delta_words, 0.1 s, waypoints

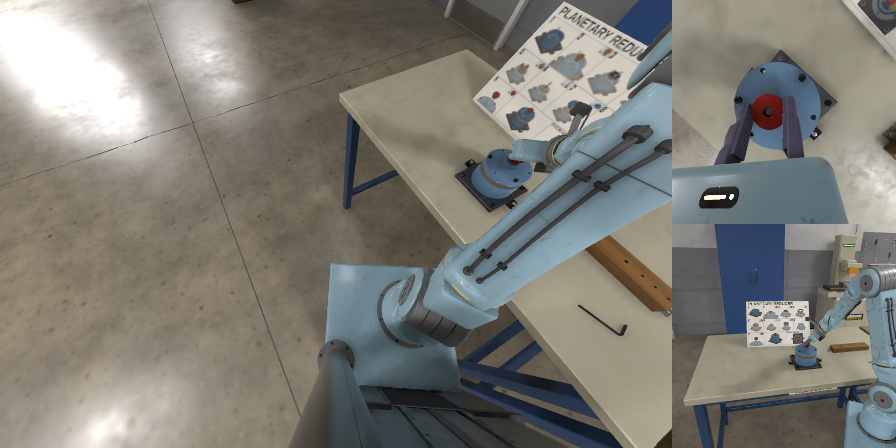R 490 439 406, 11 78 62, 99 0 -17, 34. Camera 1428, 0 90 43, 100 0 0

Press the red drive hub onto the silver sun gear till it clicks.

R right 1 down 11 near 1 ccw 1 close 34
